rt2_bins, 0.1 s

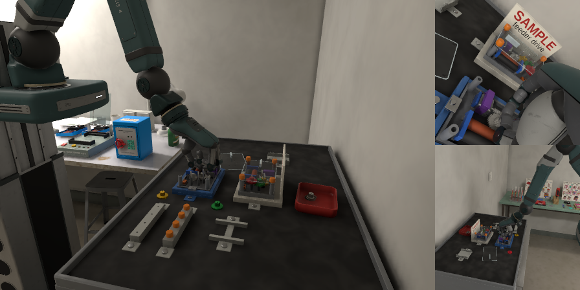R 542 -73 30, 1 0 -100, 98 -18 1, 0, tips 18 39 105, 19 52 108, 7 43 68. Base. Camera 711 -655 315, -21 92 -33, 97 23 1

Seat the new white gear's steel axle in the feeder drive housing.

0 128 128 127 128 128 128 255 128 128 128 128 128 128 128 128 128 128 128 128
